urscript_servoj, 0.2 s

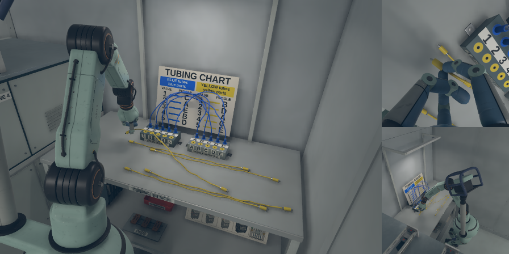R joints -13 17 111 -2 28 92, 484 124 91, 26 8 -96, 22 -97 -3, 14, tips 0 28 100, 7 -1 141, -10 1 143. Torso joints 252. Base. Camera -447 -423 712, 84 22 -49, 28 -96 4
servoj([-0.2352, 0.2959, 1.9318, -0.0263, 0.4892, 1.5970])
rq_move(229)
set_thumb([0.000, 0.028, 0.100])
set_index([0.007, -0.001, 0.141])
set_middle([-0.010, 0.001, 0.143])
set_torso([0.252])
set_base([0.000, 0.000, 0.0000])

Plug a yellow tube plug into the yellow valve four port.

servoj([-0.2842, 0.2974, 1.9185, -0.5326, 0.5946, 1.9509])
rq_move(236)
set_index([-0.007, -0.003, 0.133])
set_middle([0.005, -0.001, 0.135])
